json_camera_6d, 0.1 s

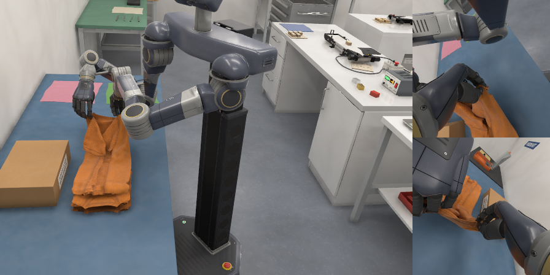R -492 -95 1563, -7 91 40, 5 41 -91, 0, tips 16 49 120, 25 58 125, 3 57 125, -13 52 122, -28 54 109. L -345 -89 1585, -3 91 41, 32 40 -86, 0, tips 9 -49 119, 21 -56 125, 4 -59 127, -13 -50 122, -27 -52 109. Base. Camera 1727, 7 -85 -52
{"right": {"position": [-0.492, -0.095, 1.563], "rotation": [0.997, 0.043, 0.069, 0.046, 0.407, -0.912], "gripper": 0.000, "thumb": [0.016, 0.049, 0.120], "index": [0.025, 0.058, 0.125], "middle": [0.003, 0.057, 0.125], "ring": [-0.013, 0.052, 0.122], "little": [-0.028, 0.054, 0.109]}, "left": {"position": [-0.345, -0.089, 1.585], "rotation": [0.947, -0.104, 0.304, 0.320, 0.396, -0.861], "gripper": 0.000, "thumb": [0.009, -0.049, 0.119], "index": [0.021, -0.056, 0.125], "middle": [0.004, -0.059, 0.127], "ring": [-0.013, -0.050, 0.122], "little": [-0.027, -0.052, 0.109]}, "base": [0.000, 0.000, 0.000]}

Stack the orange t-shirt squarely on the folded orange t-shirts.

{"right": {"position": [-0.488, -0.100, 1.540], "rotation": [0.996, 0.046, 0.071, 0.044, 0.435, -0.899], "gripper": 0.000, "thumb": [0.020, 0.077, 0.103], "index": [0.020, 0.036, 0.115], "middle": [0.005, 0.045, 0.120], "ring": [-0.013, 0.051, 0.122], "little": [-0.028, 0.054, 0.109]}, "left": {"position": [-0.341, -0.093, 1.563], "rotation": [0.947, -0.102, 0.305, 0.319, 0.420, -0.849], "gripper": 0.000, "thumb": [0.020, -0.075, 0.104], "index": [0.020, -0.034, 0.115], "middle": [0.005, -0.045, 0.119], "ring": [-0.013, -0.050, 0.122], "little": [-0.027, -0.052, 0.109]}, "base": [0.000, 0.000, 0.000]}
